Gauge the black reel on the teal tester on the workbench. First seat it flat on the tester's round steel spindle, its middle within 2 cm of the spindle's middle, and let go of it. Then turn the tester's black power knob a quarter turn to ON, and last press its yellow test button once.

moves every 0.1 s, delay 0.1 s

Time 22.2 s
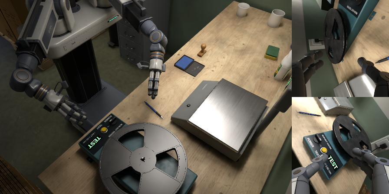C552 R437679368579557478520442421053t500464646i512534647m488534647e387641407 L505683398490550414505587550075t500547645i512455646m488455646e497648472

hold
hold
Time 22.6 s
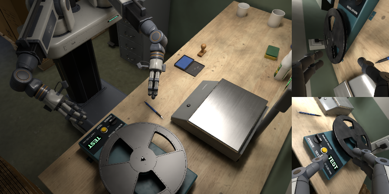C552 R437679369579557478520442421053t500464646i512534647m488534647e387641407 L505683398490550414505587550075t500547645i512455646m488455646e497648472

hold
hold
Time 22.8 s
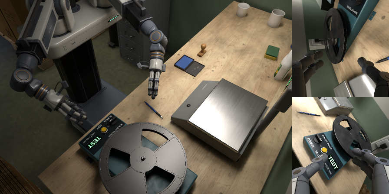C552 R437679369579557478520442421053t500464646i512534647m488534647e387641407 L505683398490550414505587550075t500547645i512455646m488455646e497648472

hold
hold
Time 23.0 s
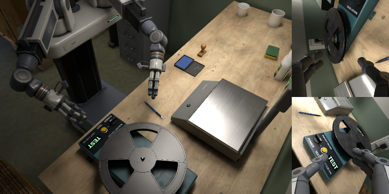C552 R437679369579557478520442421053t500464646i512534647m488534647e387641407 L505683398490550414505587550075t500547645i512455646m488455646e497648472

hold
hold
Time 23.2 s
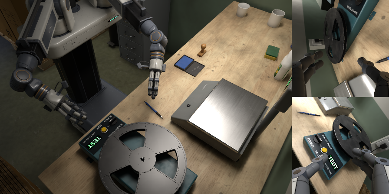C552 R437679369579557478520442421053t500464646i512534647m488534647e387641407 L505683398490550414505587550075t500547645i512455646m488455646e497648472

hold
hold
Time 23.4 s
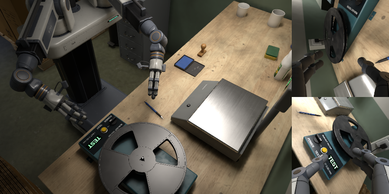C552 R437679369579557478520442421053t500464646i512534647m488534647e387641407 L505683398490550414505587550075t500547645i512455646m488455646e497648472

hold
hold
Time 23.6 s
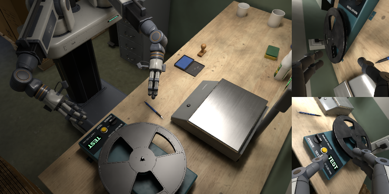C552 R437679369579557478520442421053t500464646i512534647m488534647e387641407 L505683398490550414505587550075t500547645i512455646m488455646e497648472

hold
hold
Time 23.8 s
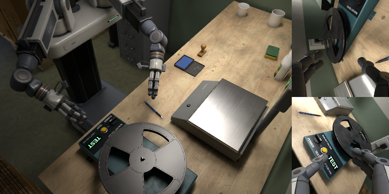C552 R437679369579557478520442421053t500464646i512534647m488534647e387641407 L505683398490550414505587550075t500547645i512455646m488455646e497648472

hold
hold
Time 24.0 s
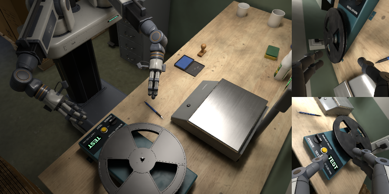C552 R437679369579557478520442421053t500464646i512534647m488534647e387641407 L505683398490550414505587550075t500547645i512455646m488455646e497648472

hold
hold
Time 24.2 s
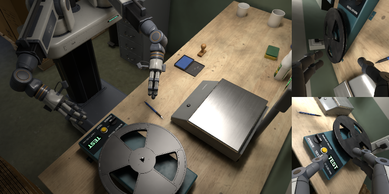C552 R437679369579557478520442421053t500464646i512534647m488534647e387641407 L505683398490550414505587550075t500547645i512455646m488455646e497648472

hold
hold
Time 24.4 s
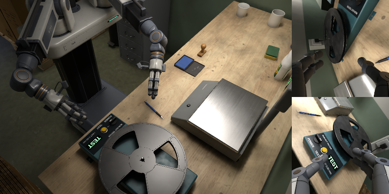C552 R437679369579557478520442421053t500464646i512534647m488534647e387641407 L505683398490550414505587550075t500547645i512455646m488455646e497648472

hold
hold
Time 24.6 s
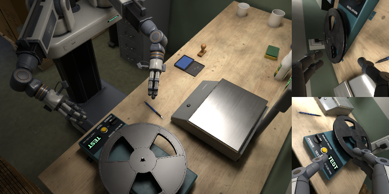C552 R437679369579557478520442421053t500464646i512534647m488534647e387641407 L505683398490550414505587550075t500547645i512455646m488455646e497648472

hold
hold
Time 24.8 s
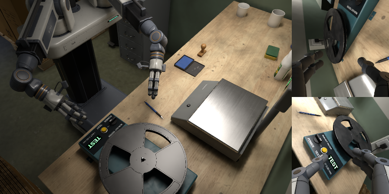C552 R437679369579557478520442421053t500464646i512534647m488534647e387641407 L505683398490550414505587550075t500547645i512455646m488455646e497648472

hold
hold
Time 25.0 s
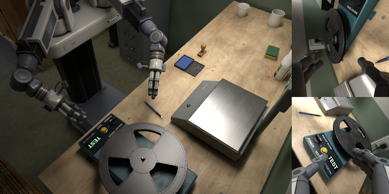C552 R437679369579557478520442421053t500464646i512534647m488534647e387641407 L505683398490550414505587550075t500547645i512455646m488455646e497648472

hold
hold
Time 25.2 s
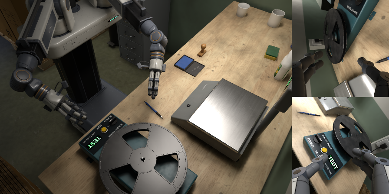C552 R437679369579557478520442421053t500464646i512534647m488534647e387641407 L505683398490550414505587550075t500547645i512455646m488455646e497648472

done
